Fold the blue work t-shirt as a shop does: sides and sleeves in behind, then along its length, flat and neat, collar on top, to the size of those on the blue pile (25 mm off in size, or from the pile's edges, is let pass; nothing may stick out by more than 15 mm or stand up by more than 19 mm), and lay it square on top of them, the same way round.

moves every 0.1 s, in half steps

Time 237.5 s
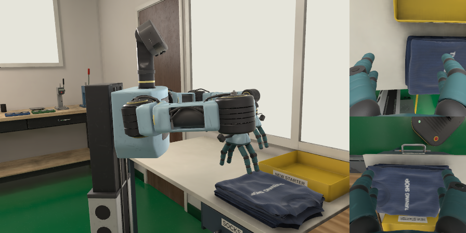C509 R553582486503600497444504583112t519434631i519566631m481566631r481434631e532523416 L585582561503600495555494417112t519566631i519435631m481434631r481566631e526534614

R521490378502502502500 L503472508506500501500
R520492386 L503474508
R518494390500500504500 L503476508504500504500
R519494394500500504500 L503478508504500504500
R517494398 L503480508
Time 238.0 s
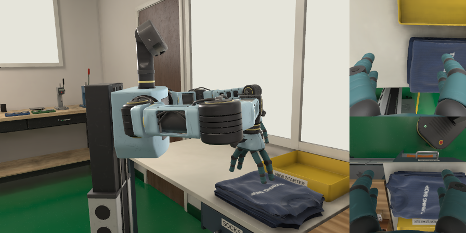C509 R558580464501600499445501583112t519434631i519566631m481566631r481434631e521524399 L586577563501600498555497417112t519566631i519435631m481434631r481566631e527533613

R517496400502500502500 L503482508504500502500
R515496402 L501484510504500502500
R514498408 L501486510504500502500
R508498433 L501490506
hold
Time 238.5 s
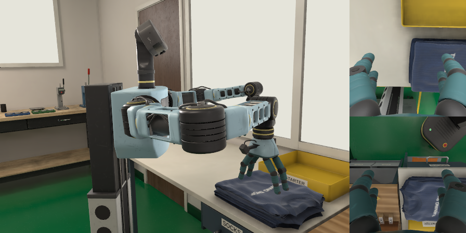C509 R561580446500600500445500583112t519434631i519566631m481566631r481434631e510526389 L587575564500600500555500417112t519566631i519435631m481434631r481566631e528532613

hold
hold
R498498500500500500500
hold
hold
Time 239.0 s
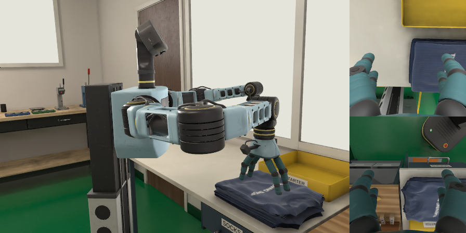C509 R561580445500600500444500583112t519434631i519566631m481566631r481434631e509526388 L587575565500600500555500417112t519566631i519435631m481434631r481566631e528532612

R498500500
hold
R498500502 L498500502
R498500502
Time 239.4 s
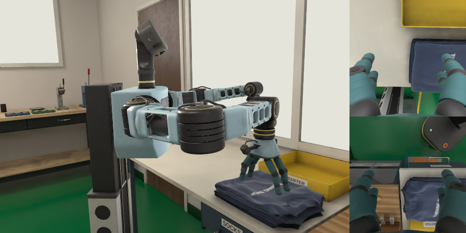C509 R561580445500600500445500583112t519434631i519566631m481566631r481434631e509526388 L587575565500600500555500417112t519566631i519435631m481434631r481566631e528532612

hold
hold
L496498500
hold
hold
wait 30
done
